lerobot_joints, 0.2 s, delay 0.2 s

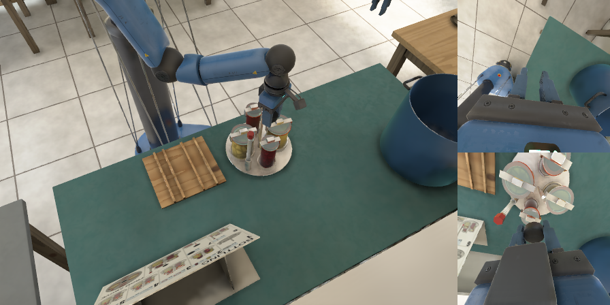R joints -21 18 94 0 -111 -156, 506 -53 242, 1 0 -100, 6 100 0, 38. L joints 35 49 51 0 -100 -139, 590 568 306, 0 0 -100, 97 -25 0, 28. Torso joints 816. Base. Camera 765 -653 1013, -32 45 -83, 82 57 0
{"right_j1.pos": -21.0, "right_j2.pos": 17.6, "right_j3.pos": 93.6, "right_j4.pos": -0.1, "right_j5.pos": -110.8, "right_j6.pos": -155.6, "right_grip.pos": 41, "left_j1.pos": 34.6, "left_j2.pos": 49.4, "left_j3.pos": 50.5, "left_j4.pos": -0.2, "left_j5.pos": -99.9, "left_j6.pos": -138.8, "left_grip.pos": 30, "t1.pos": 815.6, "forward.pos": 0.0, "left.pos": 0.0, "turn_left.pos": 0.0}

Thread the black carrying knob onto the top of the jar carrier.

{"right_j1.pos": -26.6, "right_j2.pos": 13.5, "right_j3.pos": 98.4, "right_j4.pos": 0.0, "right_j5.pos": -111.7, "right_j6.pos": -154.0, "right_grip.pos": 0, "left_j1.pos": 34.5, "left_j2.pos": 49.6, "left_j3.pos": 50.2, "left_j4.pos": -0.2, "left_j5.pos": -99.7, "left_j6.pos": -138.8, "left_grip.pos": 30, "t1.pos": 815.6, "forward.pos": -0.1, "left.pos": 0.1, "turn_left.pos": 0.0}
